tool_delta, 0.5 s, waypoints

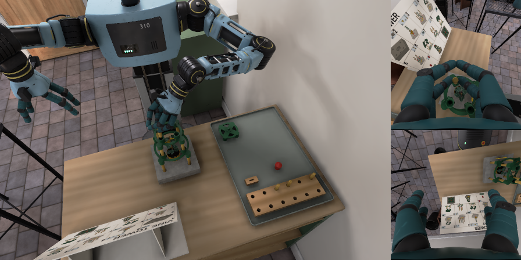R -441 505 453, 0 100 0, 99 0 16, 112, tips 19 -66 131, 19 66 131, -19 66 131, -19 -66 131. L -173 635 482, -60 71 -37, -52 0 85, 0, tips 19 7 130, 19 -6 130, -19 -13 131, -19 11 131. Base. Camera 951, -5 81 59, 100 6 0

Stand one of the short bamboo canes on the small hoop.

R500500500t500500500i500500500m500500500r500500500 L492499509500498500500t500498499i500503498m500506498r500495498 B500500500
